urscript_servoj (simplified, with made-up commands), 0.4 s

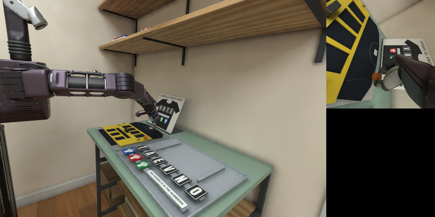R joints 93 15 -119 65 89 -24 -16, 659 4 873, 38 -17 -91, 41 91 0, 7, tips 12 25 104, 13 53 105, 6 37 54, -8 34 48, -18 34 44. Torso joints 628. Camera 180 -808 1186, 53 82 -21, 84 -53 6
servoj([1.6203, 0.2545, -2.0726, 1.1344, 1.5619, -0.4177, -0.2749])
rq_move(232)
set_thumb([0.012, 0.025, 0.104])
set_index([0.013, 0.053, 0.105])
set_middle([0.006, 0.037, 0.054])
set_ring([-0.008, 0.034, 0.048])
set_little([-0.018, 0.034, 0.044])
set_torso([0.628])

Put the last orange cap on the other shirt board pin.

servoj([1.6114, 0.1129, -2.0361, 1.1726, 1.4869, -0.4418, -0.2157])
rq_move(255)
set_thumb([0.013, 0.035, 0.102])
set_index([0.014, 0.043, 0.102])
set_middle([0.006, 0.038, 0.052])
set_ring([-0.009, 0.035, 0.048])
set_little([-0.018, 0.035, 0.043])
